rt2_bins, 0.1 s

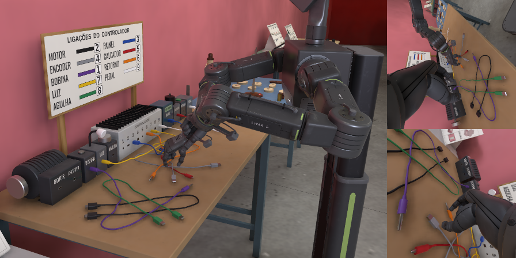R 514 109 69, 11 -26 -96, 94 33 2, 17, tips 13 19 105, 12 61 105, 5 36 62, -8 34 56, -18 33 50. L 452 370 241, 57 -5 -82, 9 100 0, 18, tips 12 -18 104, 13 -60 106, 6 -37 62, -8 -34 55, -18 -33 50. Base. Camera 386 1406 652, 4 -94 -33, -100 -5 2

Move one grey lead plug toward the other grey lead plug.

0 128 128 127 128 129 125 200 128 128 128 128 128 128 128 128 128 128 128 128 128 128 128 128 128 128 128 128 128 200 128 128 128 128 128 128 128 128 128 128 128 128 128 128 128 128 128 128
